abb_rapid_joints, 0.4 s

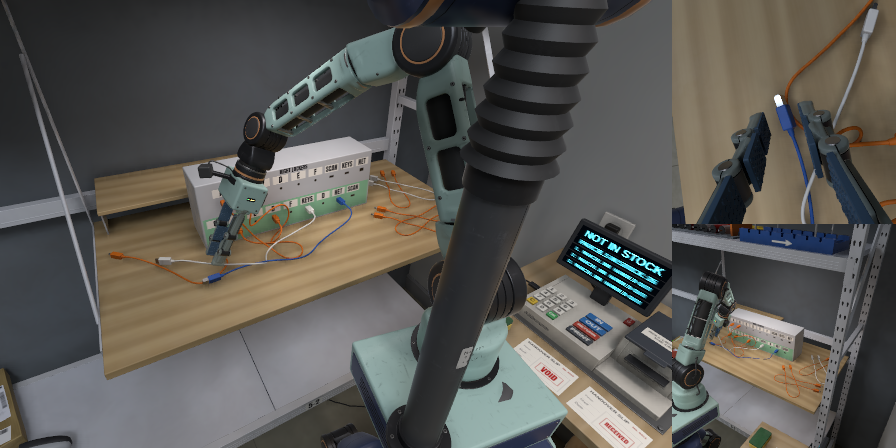R joints -3 26 35 107 18 42 -81, 393 368 78, -11 46 -88, 97 23 0, 30. Torso joints 325. Camera -280 349 583, 78 -29 -56, -33 -94 4
MoveAbsJ [-3.1,26.0,35.0,106.9,17.5,42.4,-81.2], vmax, fine, tool0;
g_MoveTo 29.9;
Set_torso [325.0];

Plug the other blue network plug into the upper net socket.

MoveAbsJ [3.0,31.4,39.5,107.9,21.9,40.5,-92.0], vmax, fine, tool0;
g_MoveTo 25.4;
